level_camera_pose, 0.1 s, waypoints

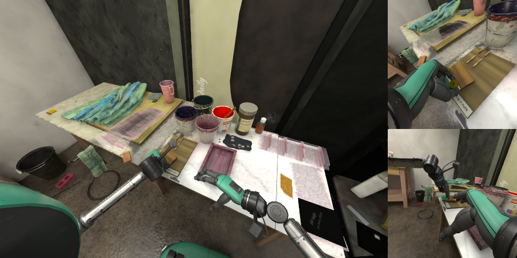R 21 502 191, -71 70 8, -41 -50 76, 96, tips 15 -12 123, 21 106 124, 4 106 125, -13 107 122, -28 104 102. L -159 549 355, 27 93 26, 69 0 -72, 11, tips 15 -29 124, 15 -65 125, 7 -45 63, -10 -43 56, -22 -42 51. Base. Camera 595, -3 69 72, 100 4 0
R505625298429570508459450576096t500500500i500500500m500500500r500500500l500500500 L460637339527593526569500428011t500500500i500500500m500500500r500500500l500500500 B500500500

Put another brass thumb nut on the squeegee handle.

R505625298429570507458451576096 L460636339527593526569500428015t500503500i500497500m500500501l501501501 B500501500
